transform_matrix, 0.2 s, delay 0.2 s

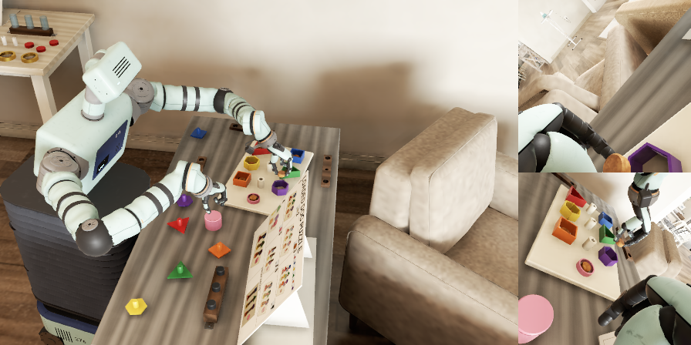R 537 -76 128, 0 1 -100, 51 86 1, 22, tips 13 15 104, 13 64 105, 6 37 62. L 659 198 85, 0 0 -100, -99 -14 0, 11, tips 13 -22 104, 14 -54 106, 6 -38 53. Base. Camera 1057 -1238 1260, -25 74 -62, 95 32 1
right matrix: -0.862 0.507 -0.001 0.537 0.507 0.862 0.009 -0.076 0.006 0.007 -1.000 0.128; gripper: 0.022; thumb: 0.013 0.015 0.104; index: 0.013 0.064 0.105; middle: 0.006 0.037 0.062
left matrix: 0.139 -0.990 0.001 0.659 -0.990 -0.139 0.004 0.198 -0.004 -0.001 -1.000 0.085; gripper: 0.011; thumb: 0.013 -0.022 0.104; index: 0.014 -0.054 0.106; middle: 0.006 -0.038 0.053
base: 0.000 0.000 0.000

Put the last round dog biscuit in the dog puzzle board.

right matrix: -0.866 0.499 -0.004 0.537 0.499 0.866 0.008 -0.080 0.007 0.005 -1.000 0.128; thumb: 0.012 0.015 0.104; index: 0.013 0.065 0.105
left matrix: 0.132 -0.991 -0.002 0.659 -0.991 -0.132 -0.003 0.183 0.003 0.002 -1.000 0.073; gripper: 0.000; thumb: 0.014 -0.034 0.101; index: 0.015 -0.043 0.103
base: 0.000 0.000 -0.001
